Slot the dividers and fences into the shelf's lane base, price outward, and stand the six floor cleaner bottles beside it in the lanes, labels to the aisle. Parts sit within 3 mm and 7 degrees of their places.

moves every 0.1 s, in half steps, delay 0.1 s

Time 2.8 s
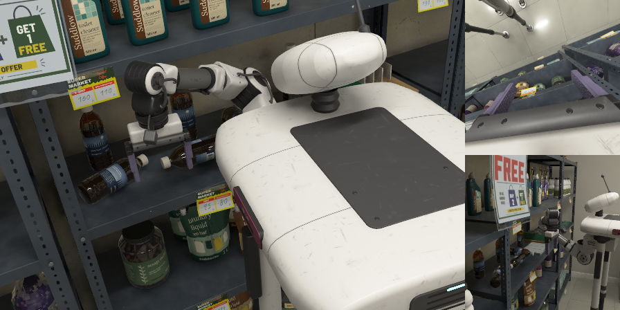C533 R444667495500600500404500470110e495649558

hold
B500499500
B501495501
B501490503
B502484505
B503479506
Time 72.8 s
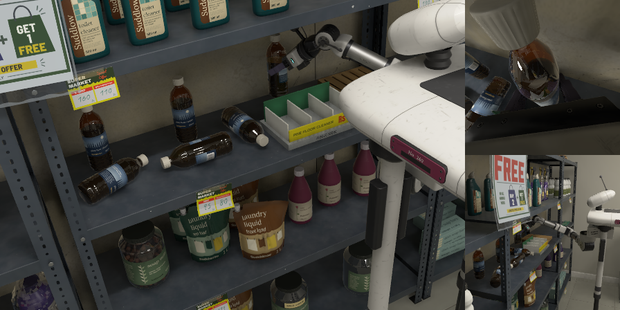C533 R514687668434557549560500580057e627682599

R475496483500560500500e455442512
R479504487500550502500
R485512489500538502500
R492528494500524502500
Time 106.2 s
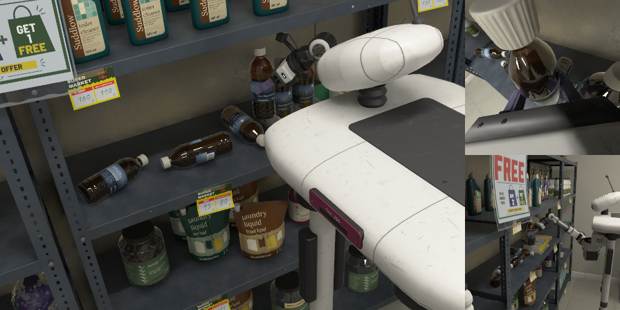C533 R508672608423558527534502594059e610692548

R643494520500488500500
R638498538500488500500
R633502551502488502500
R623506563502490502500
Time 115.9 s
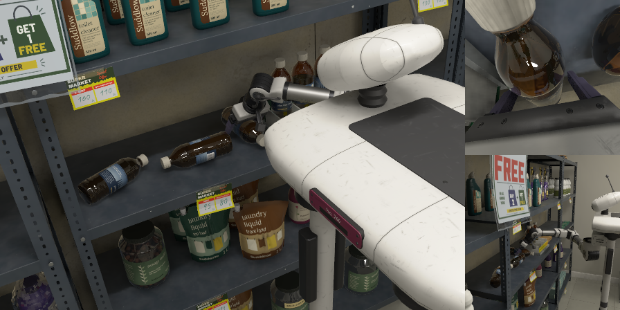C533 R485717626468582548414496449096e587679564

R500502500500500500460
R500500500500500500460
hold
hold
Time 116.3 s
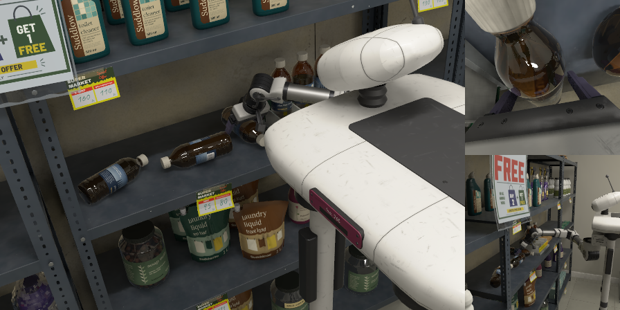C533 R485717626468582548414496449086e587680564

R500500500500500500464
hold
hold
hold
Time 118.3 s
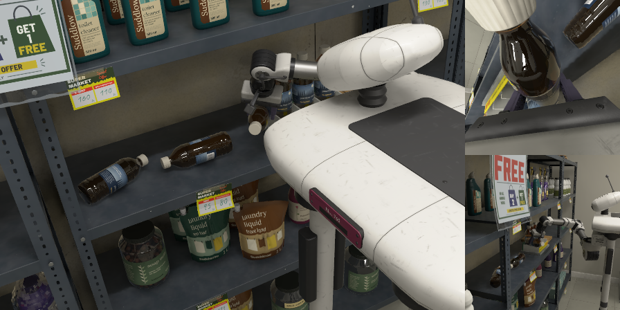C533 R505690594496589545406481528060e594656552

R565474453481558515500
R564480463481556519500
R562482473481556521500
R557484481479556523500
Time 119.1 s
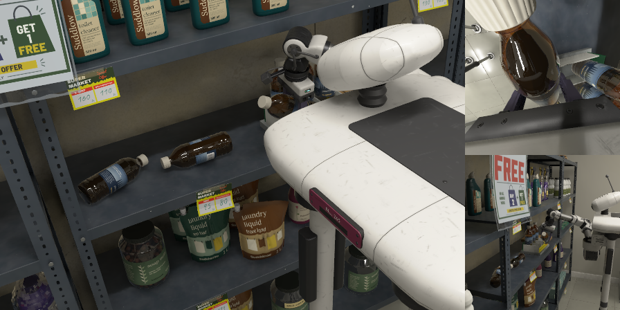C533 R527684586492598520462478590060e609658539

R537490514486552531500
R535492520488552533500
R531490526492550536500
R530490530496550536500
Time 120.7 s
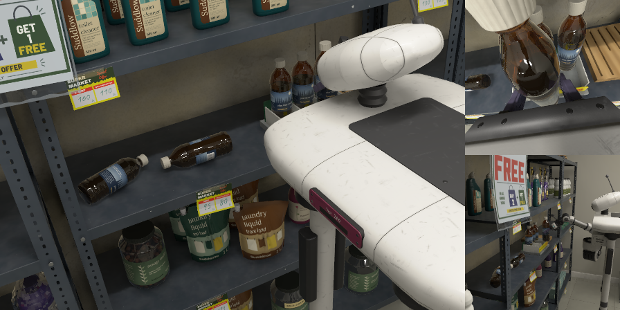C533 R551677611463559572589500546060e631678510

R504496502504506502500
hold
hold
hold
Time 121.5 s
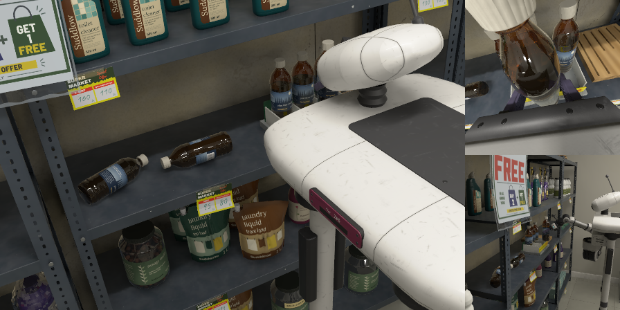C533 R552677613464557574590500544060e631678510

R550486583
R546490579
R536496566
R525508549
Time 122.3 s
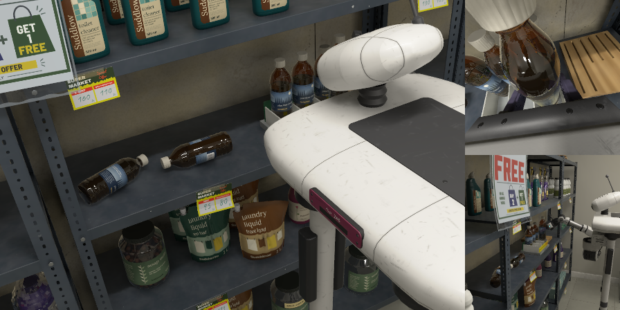C533 R563685634464557574590500544060e628685519

R500566498
R500544498
R500520498
hold
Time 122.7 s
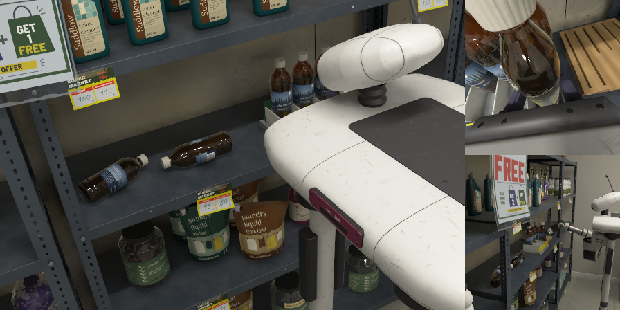C533 R562696634464557574590500544060e629691518

hold
R500498498
R502502498
R502508498
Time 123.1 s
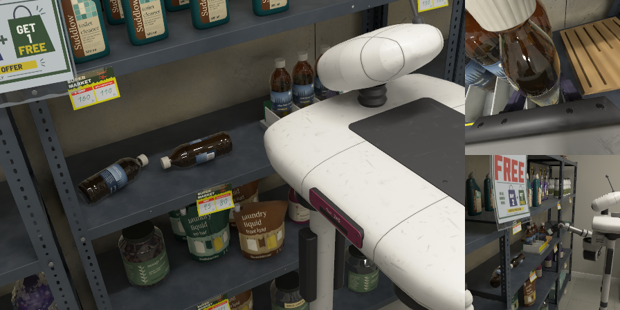C533 R562696633464557574590500544060e629691518

R500498498
R500498500
hold
hold
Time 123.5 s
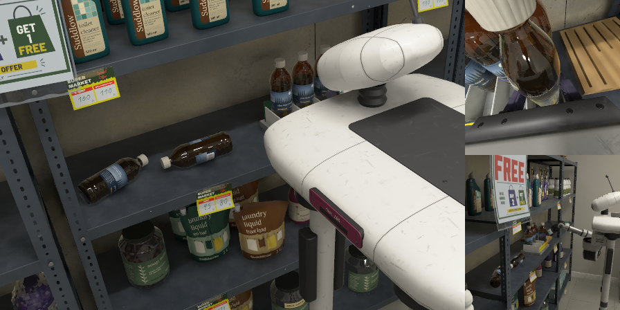C533 R562696634464557574590500544060e629691518

hold
hold
R500500500500500500521
hold
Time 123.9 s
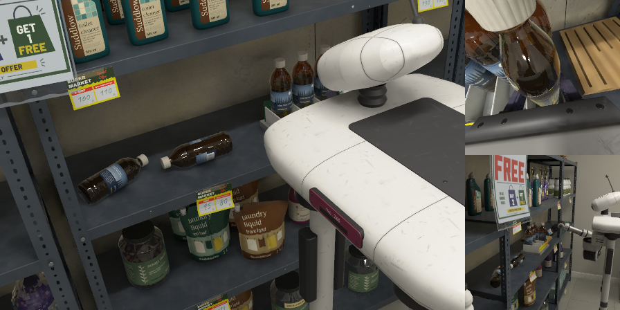C533 R562696634464557574590500544060e629691518

hold
hold
hold
hold
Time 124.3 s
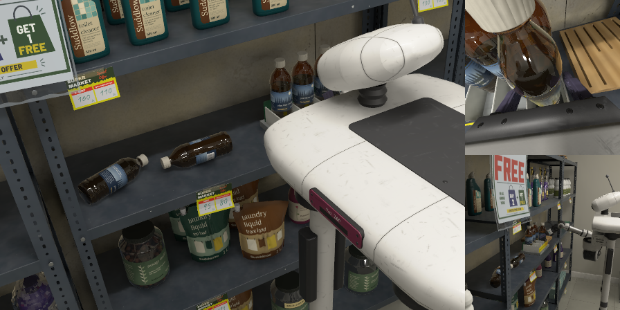C533 R563696634464557574590500544081e629691518

hold
hold
R512480473
R523462447
R525454437
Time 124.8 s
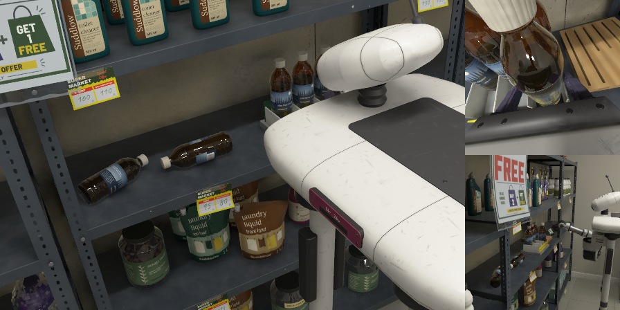C533 R565692629464557574590500544081e631690513

R515464445498502500500
R495480452492508498500
R471492452484514493500
R439504447476522491500
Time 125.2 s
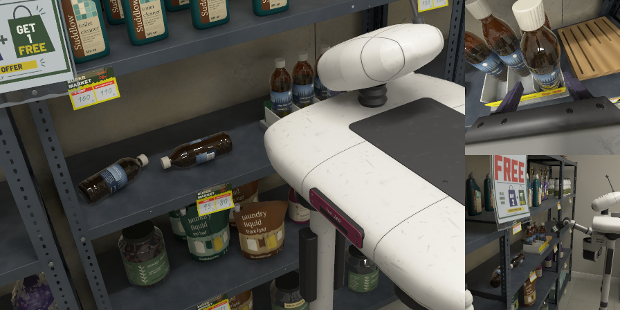C533 R564687618469562573592500539081e632684507

R415512441470528492500
R397520444466530492500
R389522450464530494500
R382522458462528496500e428434610
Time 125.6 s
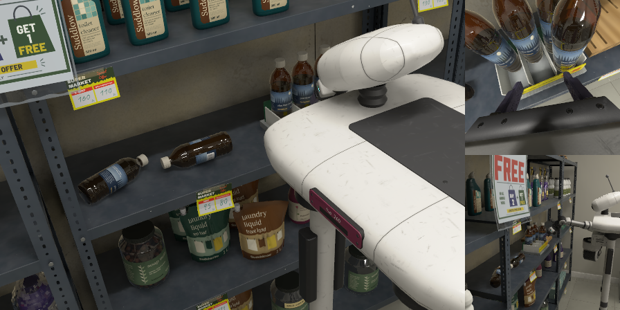C533 R545691607487578561598501520081e624662517

R380520461464528498500e419478634
R378518465464526500500e408508645
R376518467466526502500e395500628
R372518469466526502500e386484606
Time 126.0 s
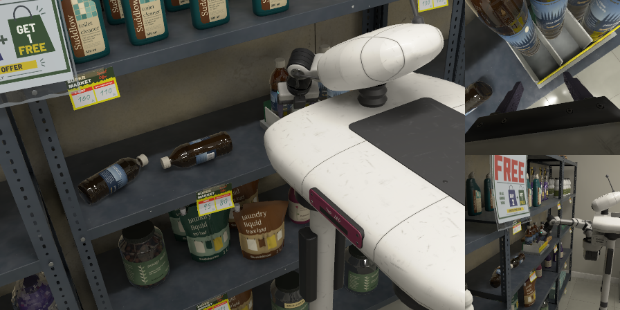C533 R521695599497591541600503500081e606660544

R372516469468524504500
R369514471468524506500
R369514471468524508500
R369512471467524510500
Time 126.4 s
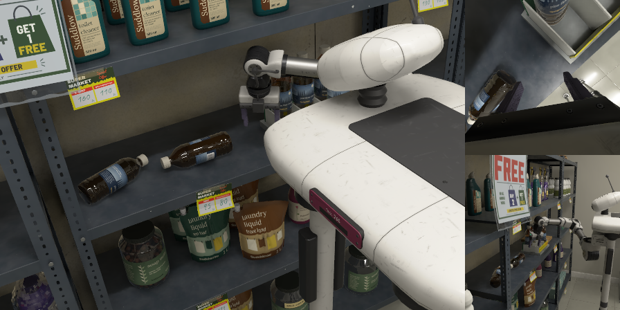C533 R495698593500598520598504481081e581656559

R369510473467522510500
R367508473467522512500
R365508473469524514500e390528536
R365508475471524516500
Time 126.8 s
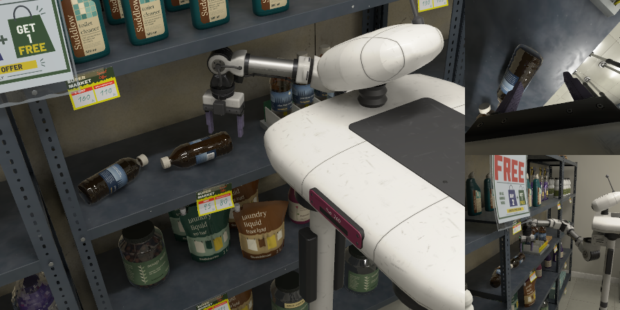C533 R468700587494600497593505464081e558658568

R365508475471522518500
R365506475471522518500
R365504475471524520500
R363502476473524523500
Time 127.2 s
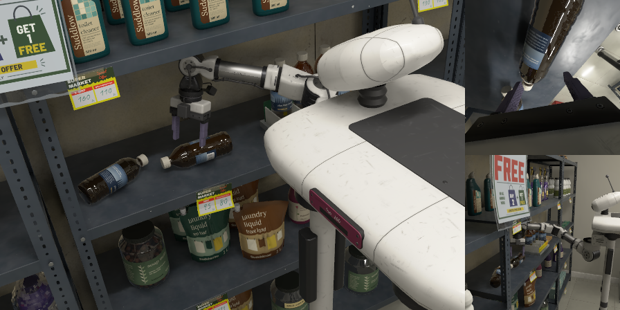C533 R440701581480596479585506448081e537665571

R363504478475522523500
R365504479477522523500
R373502481479522523500
R399500486483518521500
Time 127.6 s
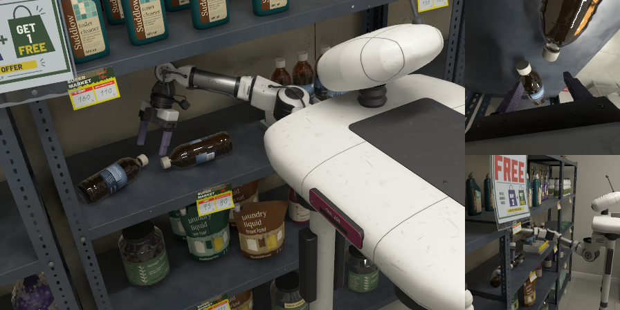C533 R413702576463587467575507434081e519671569

R426500492489512515500
R462500498493508510500
R486500499
hold
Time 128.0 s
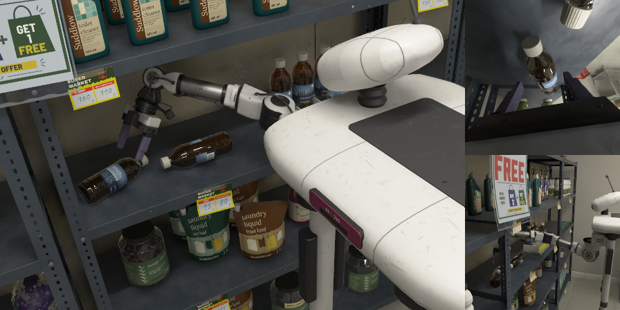C533 R403702575455582465570508429081e513674568

hold
hold
hold
R471516472506496506515
R445534443509492511500
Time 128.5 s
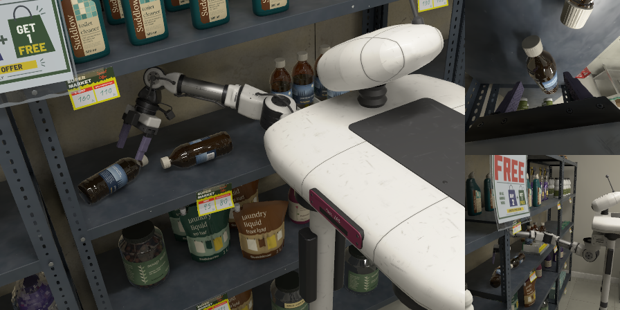C533 R403702575455582465570509429081e513674568

R435552434509492511500
R445556449508494506500
R458554466
R469546476
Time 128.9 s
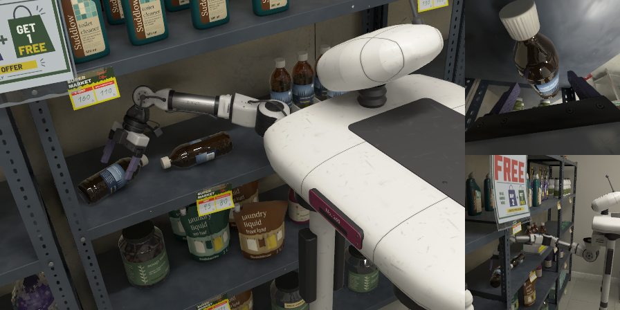C533 R391712563451581467573517434096e507679566

R483528489
hold
hold
R500500500
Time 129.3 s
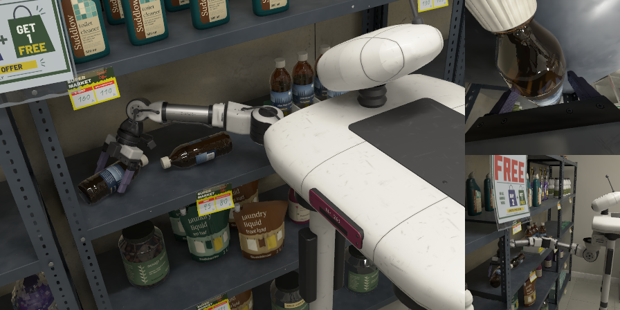C533 R388717561451581467573518434096e505681566

R500500500500500500460
R500500500500500500460
R500500500500500500460
hold
R500500500500500500468
hold
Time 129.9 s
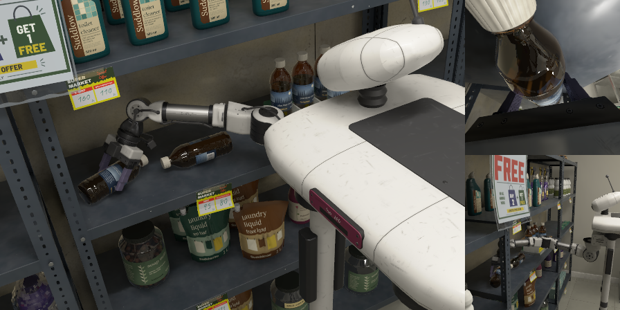C533 R388717561451581468573518434069e505681566

hold
hold
hold
hold
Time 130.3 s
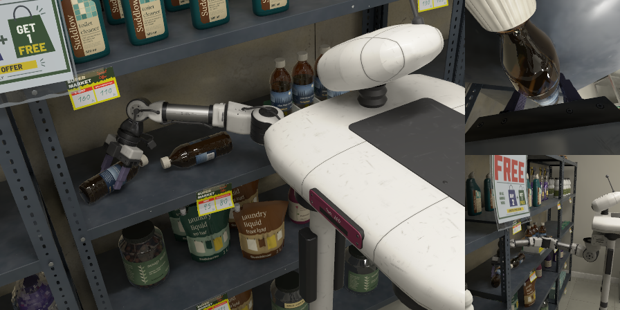C533 R388717561451581468573518434058e505681566

R500470500
R500444500
R502432504506494494500
R508442508515488487500
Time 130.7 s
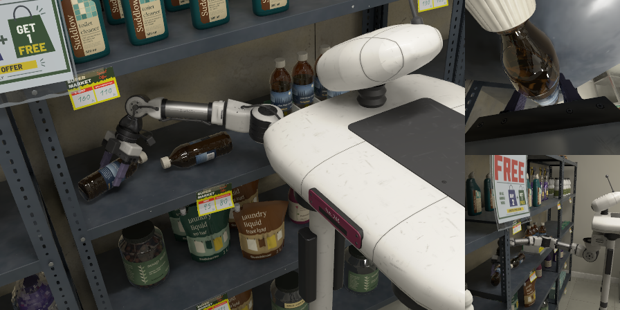C533 R388711561452581468574517434058e503676564

R511458515525480477500
R515470521534476472500
R517476525542470470500
R518476529546468470500
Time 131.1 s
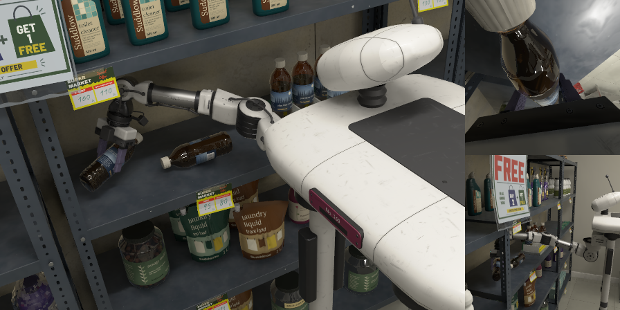C533 R390704565471593479585515449058e492667554

R516478531548468473500
R514480531549468477500
R514482531551466481500
R514484531551464483500
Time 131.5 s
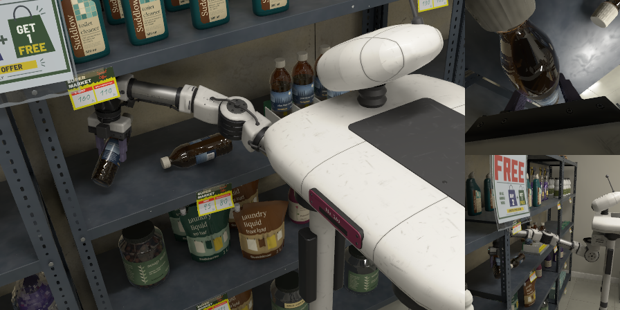C533 R393700571490599507596511475058e485661545

R513484527551464487500
R513486523551464491500e537478522
R515490517550464495500e548494539
R515492511550462499500e555510549
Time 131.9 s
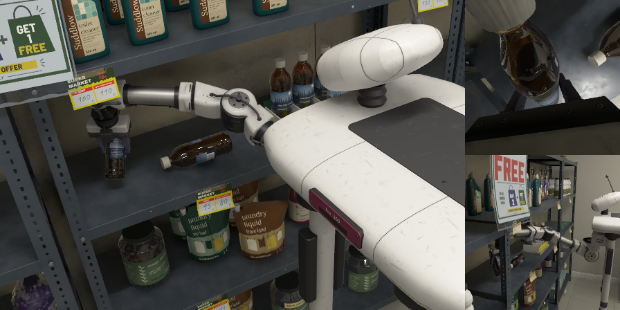C533 R396698576492591541600507504058e491657549

R518492499548458503500e561520555
R521488487546456507500e567532560
R525478475542456508500e571526554
R528472465536456510500e572516544
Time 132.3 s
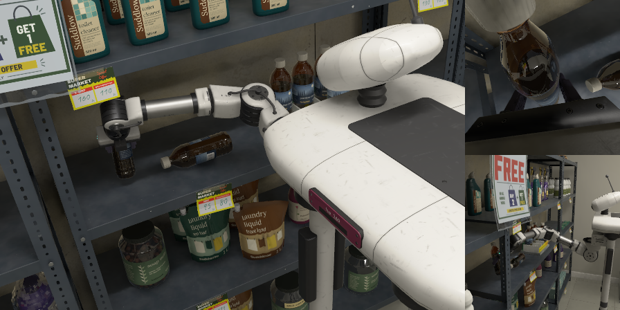C533 R399696575473572564593503535058e505662560

R526474463528462510500e564520538
R522488467518470507500
R513508479510482505500
R507526486506490502500
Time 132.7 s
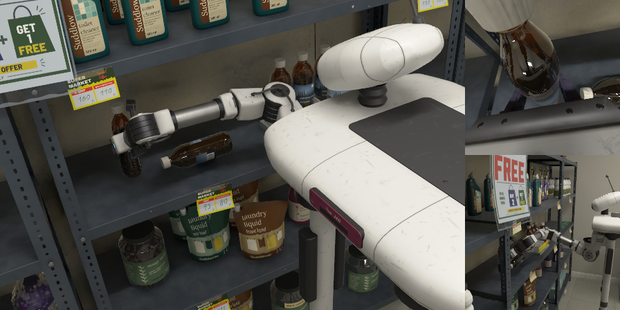C533 R404693568453559566582500558058e515664566

R504522494
R502508498
hold
hold
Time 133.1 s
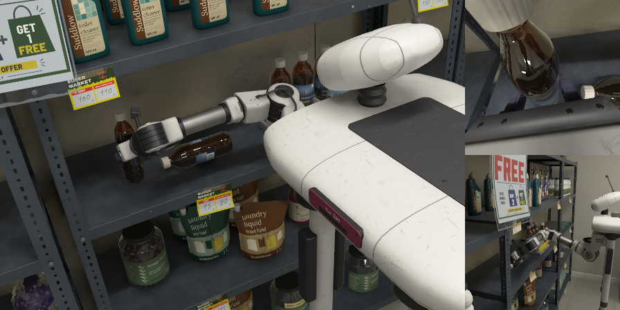C533 R405697567451557565580500560058e516666567

hold
R500514498
R502528496
R502530496502498500500
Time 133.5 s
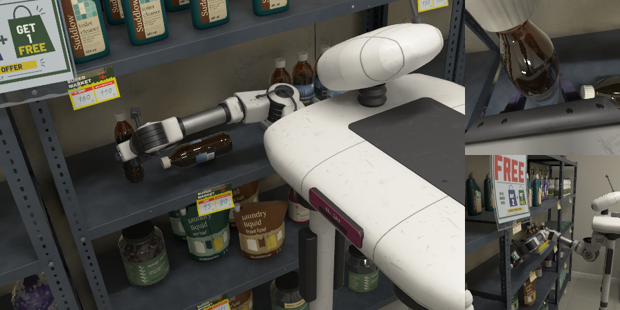C533 R405698567451557565580500560058e516667567

R502520498
hold
hold
hold
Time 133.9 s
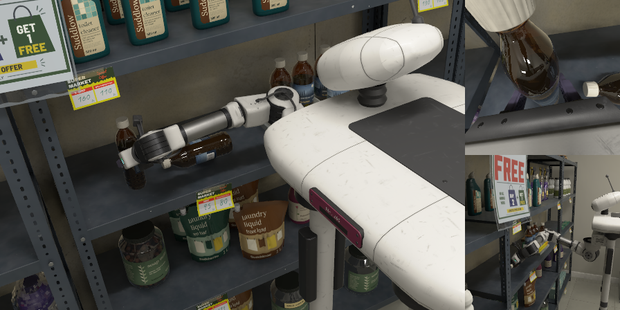C533 R405702567450557566579500561058e516668568

R500498500500500500500
hold
hold
hold
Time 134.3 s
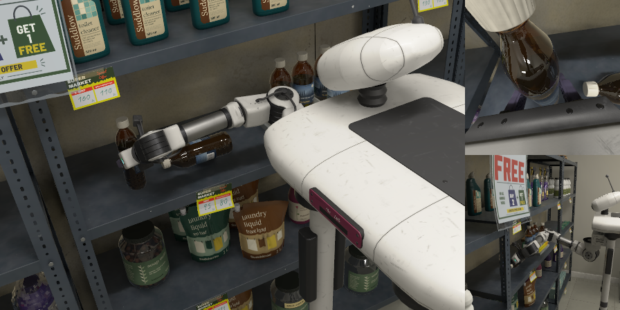C533 R405702567450557565579500561058e516668568

hold
hold
hold
hold
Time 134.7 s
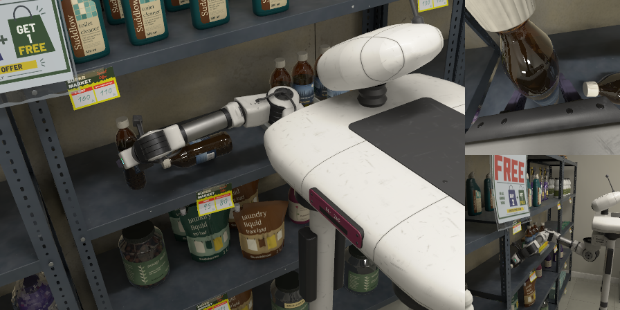C533 R405702567450557565579500561058e516668568

R500498500500500500540
R500500500500500500540
R500500500500500500540
R500500500500500500540
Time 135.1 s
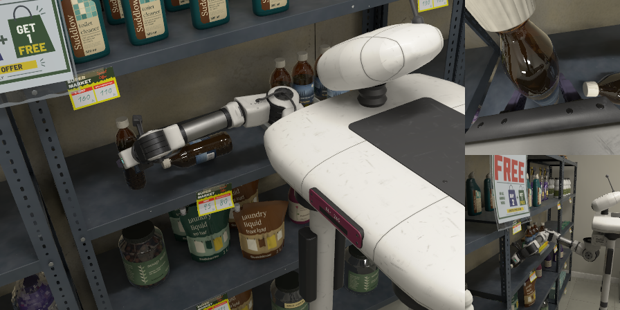C533 R405702567450557565579500561065e516668568

R500500500500500500538
hold
hold
hold
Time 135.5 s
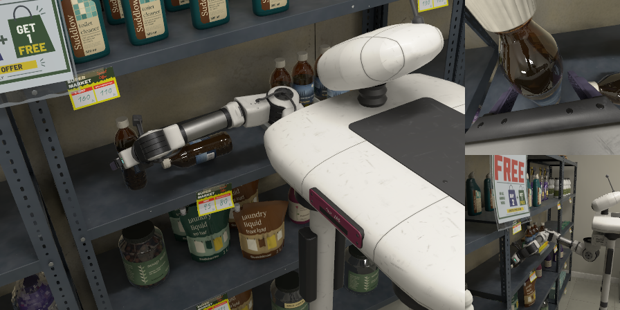C533 R405702567450557565579500561103e516668568

hold
hold
R500502498500484500500
R498502498500466500500
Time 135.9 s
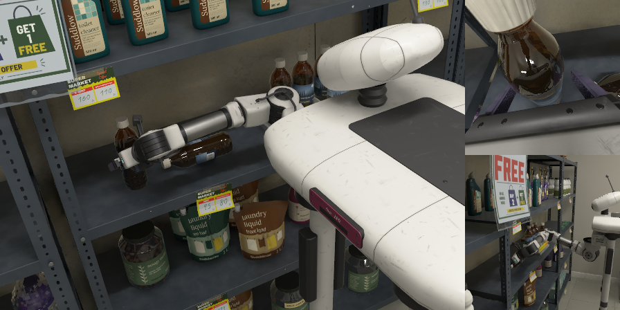C533 R405702567448557564577500563110e517669568

R498498500500450500500
R496496498500442500500
R496496496500438500500
R498496494500436500500
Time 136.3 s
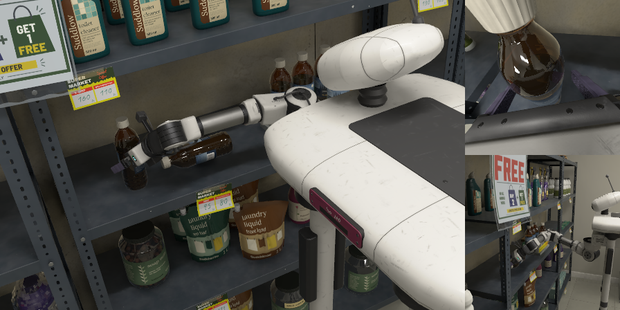C533 R404702566428557540548499588110e532673573

R498496496500434500500
R498496496498434500500
R498496496498436500500
R498494496500436502500
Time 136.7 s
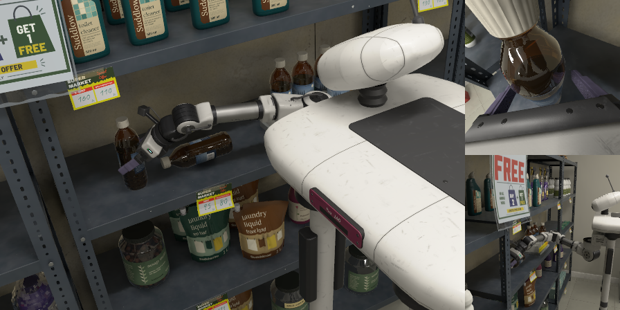C533 R404701565419558505505500600110e541679575

R498494496500436502500
R500496496500436500500
R500496494500436500500
R502496494500440500500
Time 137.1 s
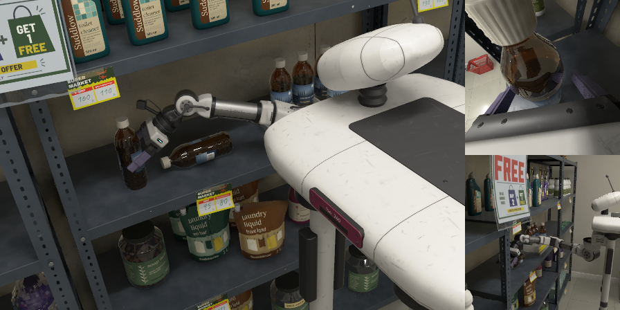C533 R404700565424558469462500593110e535692575

R502498494500452500500
R502498496500466500500
R500498496500480500500
hold
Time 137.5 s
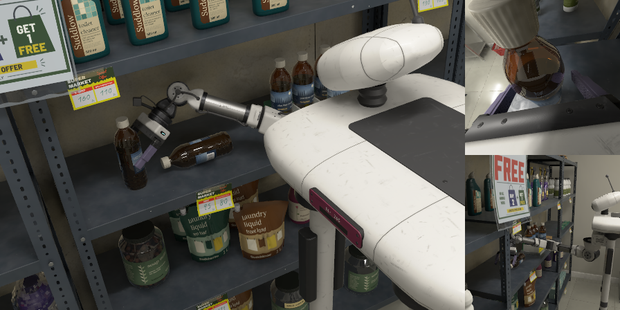C533 R405699564435557451440500580110e526695574

hold
hold
R500500502500502500460
R500500502500500500460
R500500500500500500460
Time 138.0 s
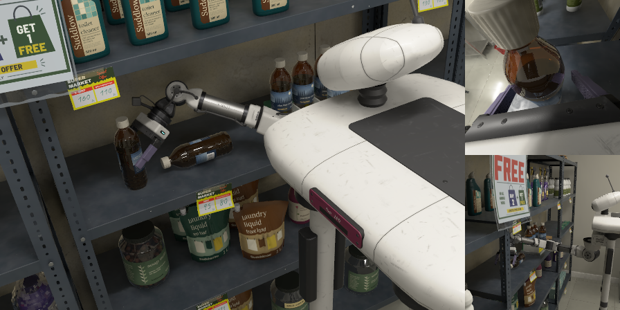C533 R405699564435558450439500580110e526695574

hold
hold
R500500500500500500460
R500500500500500500466
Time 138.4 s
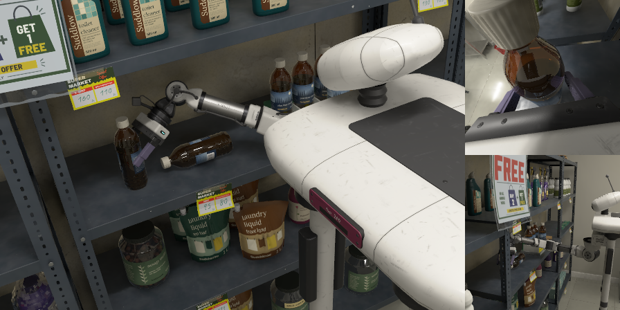C533 R405699564435557450439500579072e526695574

hold
hold
hold
hold
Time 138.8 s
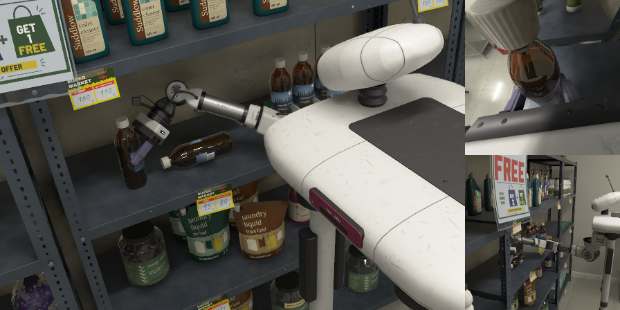C533 R404699564435557450439500579058e526695574

R502476502
R506450502500504500500
R520432505500514502500
R539432512500524502500
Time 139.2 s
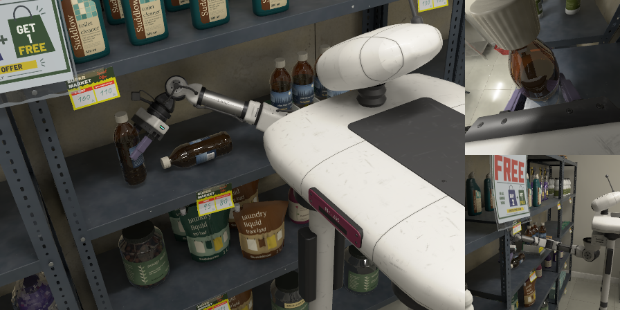C533 R406692564433558453442500582058e528691574

R563436521500536502500
R581440528500546504500
R592448531500552504500
R596456533498554502500
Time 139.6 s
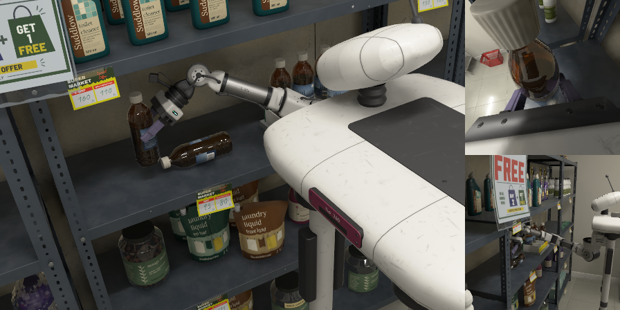C533 R421680570421556475470499595058e550683575

R598466535498554500500
R600474538498554500500
R602480540500552500500
R604482542500552500500e607450446
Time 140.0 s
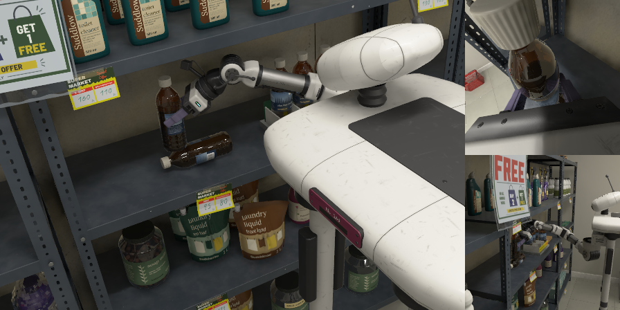C533 R441675577417556506507500600058e575671568

R606486542500554500500e597452439
R608488542500554500500
R608492544500554500500
R610494544500554500500
